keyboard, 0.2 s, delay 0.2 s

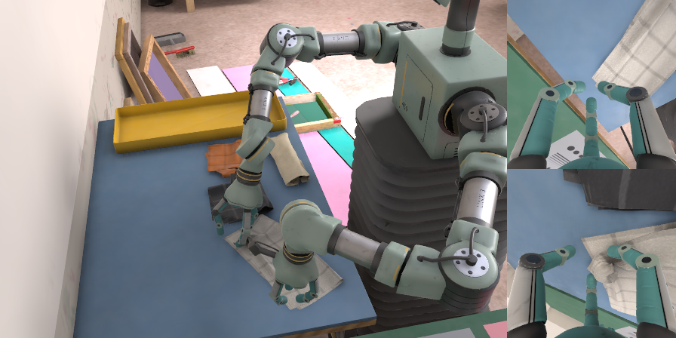R -97 932 913, -27 92 -30, 95 20 -24, 55, tips 0 -36 146, 30 18 147, -31 18 147. L 32 892 692, -9 99 13, -12 -14 98, 23, tips 0 20 146, 17 -9 147, -17 -10 147. Base. Camera 961, -3 62 78, 100 5 0

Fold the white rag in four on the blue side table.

R> a1 f1 w4 L> x1
